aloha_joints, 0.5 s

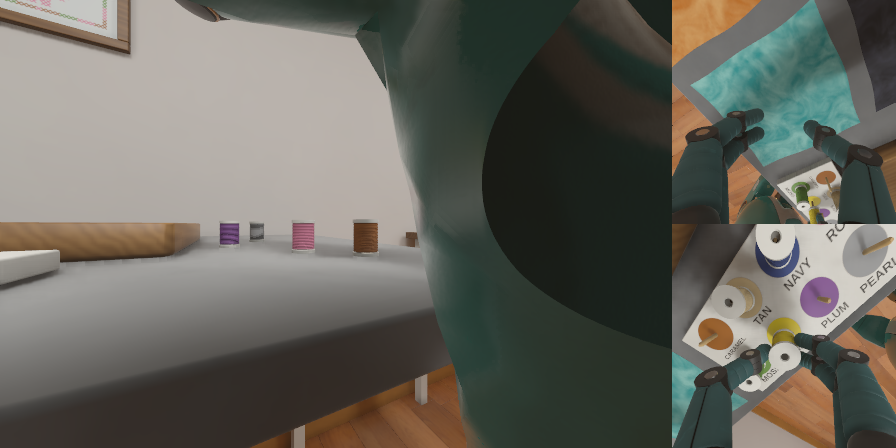R joints 153 15 -78 77 -65 92 66, 378 189 73, 0 0 -100, -87 -49 1, 23, tips 0 -22 145, 12 19 146, -12 19 146. L joints 129 92 -68 74 -81 113 -36, 549 456 121, 1 -1 -100, 63 -77 1, 43, tips 0 31 145, 12 -30 146, -12 -30 147. Torso joints 241. Base. Head -43 0. Camera 150 -61 38, 74 -68 0, -68 -74 0
[2.259, 1.599, -1.180, 1.294, -1.417, 1.968, -0.626, 0.34, 0.000, 0.031, 0.145, 0.012, -0.030, 0.146, -0.012, -0.030, 0.147, 2.671, 0.269, -1.359, 1.349, -1.135, 1.605, 1.154, 0.19, 0.000, -0.022, 0.145, 0.012, 0.019, 0.146, -0.012, 0.019, 0.146, 0.241, 0.000, 0.000, 0.000, -0.743, -0.001]

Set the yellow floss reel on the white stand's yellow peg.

[2.259, 1.599, -1.180, 1.294, -1.417, 1.968, -0.626, 0.35, 0.000, 0.031, 0.145, 0.012, -0.030, 0.146, -0.012, -0.030, 0.147, 2.654, 0.267, -1.370, 1.368, -1.149, 1.585, 1.164, 0.07, 0.000, -0.011, 0.141, 0.012, 0.011, 0.144, -0.012, 0.012, 0.144, 0.241, 0.000, 0.000, 0.000, -0.743, -0.001]
